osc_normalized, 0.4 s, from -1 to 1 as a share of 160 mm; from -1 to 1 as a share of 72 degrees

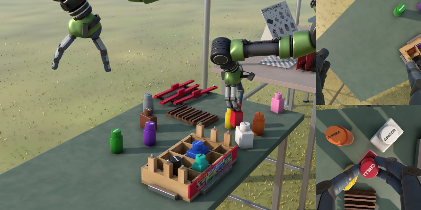R 287 -300 908, -17 7 -98, 39 92 0, 21, tips 0 -20 145, 12 18 147, -12 18 146. L 737 88 1164, 17 -2 -99, -92 -36 -15, 126, tips 0 75 145, 12 -74 147, -12 -74 147. Base. Camera 310 1200 1529, 17 -91 -39, -98 -18 -1

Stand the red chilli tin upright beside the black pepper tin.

[0.167, 0.496, 0.301, 0.003, -0.006, 0.363, 0.92, 0.000, 0.033, -0.014, 0.000, -0.026, -0.013, 0.000, -0.027, -0.014, 0.000, 0.000, 0.000, 0.000, 0.000, 0.000, -1.00, 0.000, 0.000, 0.000, 0.000, 0.000, 0.000, 0.000, 0.000, 0.000, 0.000, 0.000, 0.000]
